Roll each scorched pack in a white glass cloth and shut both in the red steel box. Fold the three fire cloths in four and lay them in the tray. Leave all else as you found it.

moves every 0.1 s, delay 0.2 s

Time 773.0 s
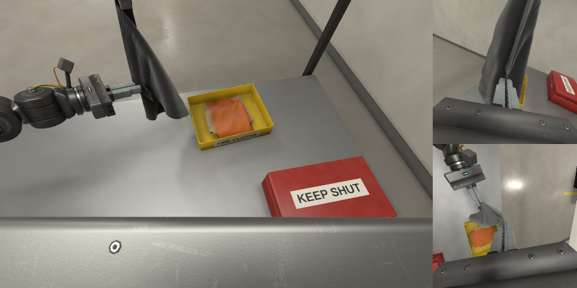C561 R455550354478588542466453581002e528493304 L447600348582524553554500416003e348552276 E500561

hold
L500500500500500500510
L500500500500500500504
L500501500500500500510
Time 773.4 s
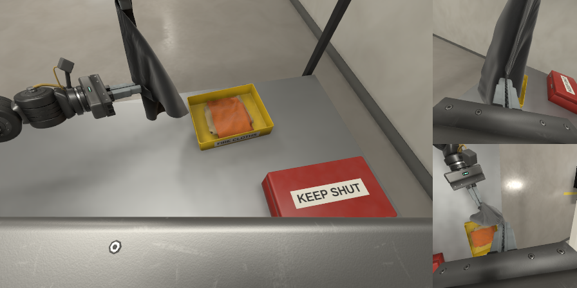C561 R455550354478588542466453581002e528493304 L447600348582524553554500416003e348552276 E500561

hold
L500502499500500500519
L497503497
L493505495500500500519
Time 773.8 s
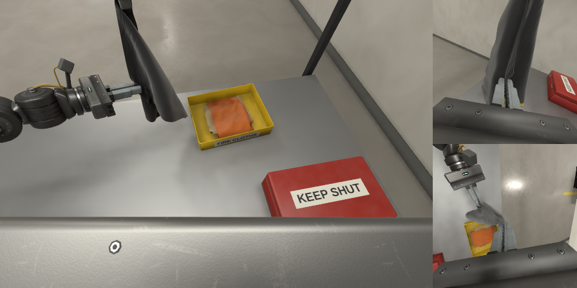C561 R455550354478588542466453581002e528493304 L447600348582524552554500416019e348552276 E500561

L490507493
L488510492500500501500
L488514492499500501500
L488517493499500502500
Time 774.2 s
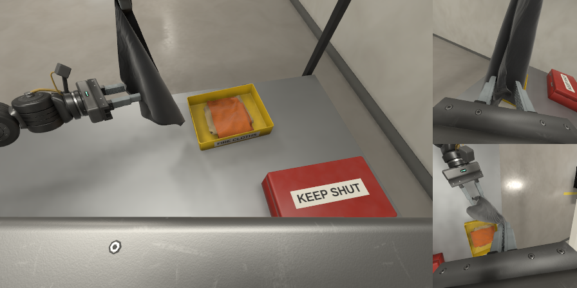C561 R455550354478588542466453581002e528493304 L443603346582524552554500416038e347553272 E500561

L489519493499500502500
L491518494499500502500
L493515495
L496509497
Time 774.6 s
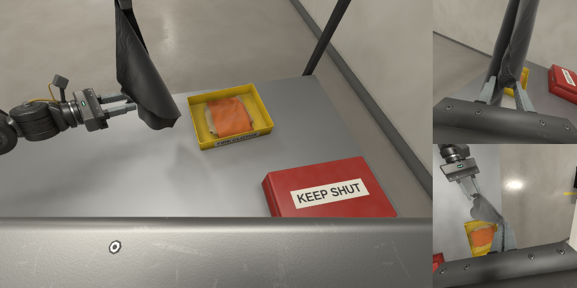C561 R455550354478588542466453581002e528493304 L439609343581527552554500416038e346555270 E500561

L498505498
hold
hold
hold
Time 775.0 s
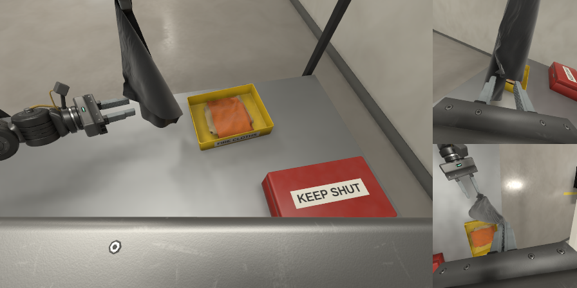C561 R456550354478588542466453581002e528493304 L438613342581527552554500416038e346556269 E500561

hold
hold
hold
hold
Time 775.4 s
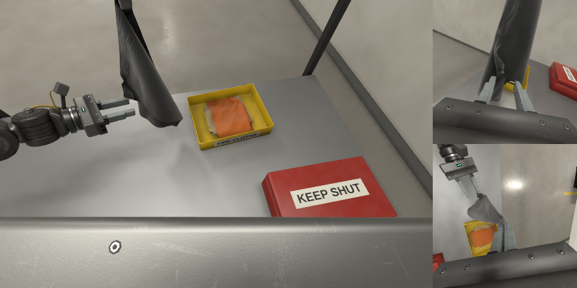C561 R455550354478588542466453581002e528493304 L438613342581527552554500416038e346556269 E500561

hold
hold
hold
hold
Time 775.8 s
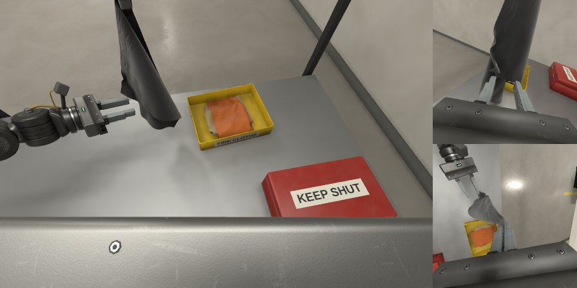C561 R455550354478588542466453581002e528493304 L438613342581527552554500416038e346556269 E500561

hold
hold
hold
hold
